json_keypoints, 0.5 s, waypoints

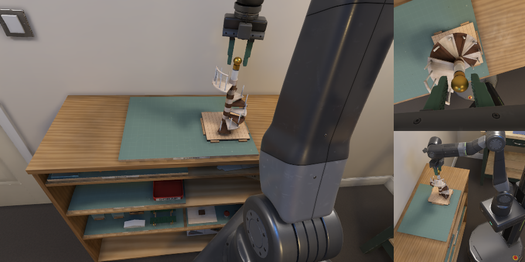R 409 -307 1135, -1 -1 -100, -79 -61 2, 36. Base. Camera 75 242 1409, 48 -57 -67, -72 -69 7
{"arm": {"points": [410.7, -305.4, 1255.0, 431.4, -289.6, 1134.5, 387.2, -323.7, 1135.4]}, "base": [0.0, 0.0, 0.000]}

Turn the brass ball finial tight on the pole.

{"arm": {"points": [410.2, -305.5, 1255.2, 427.3, -292.5, 1134.9, 390.5, -320.9, 1135.6]}, "base": [-0.5, 0.3, 0.000]}
